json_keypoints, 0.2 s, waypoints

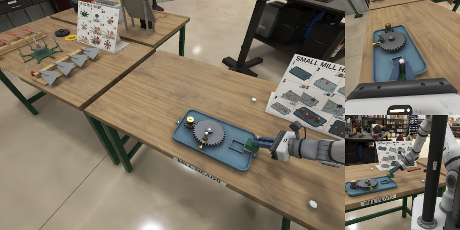R 417 415 90, -32 75 -57, 92 39 0, 13. Base. Head 65 49. Camera -44 221 669, 28 60 -75, 91 -42 0
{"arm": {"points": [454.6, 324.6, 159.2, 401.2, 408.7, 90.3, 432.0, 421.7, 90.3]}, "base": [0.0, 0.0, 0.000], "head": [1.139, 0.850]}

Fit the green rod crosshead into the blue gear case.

{"arm": {"points": [448.6, 315.5, 158.2, 397.5, 399.9, 89.2, 415.9, 408.6, 89.2]}, "base": [0.2, 0.1, 0.000]}
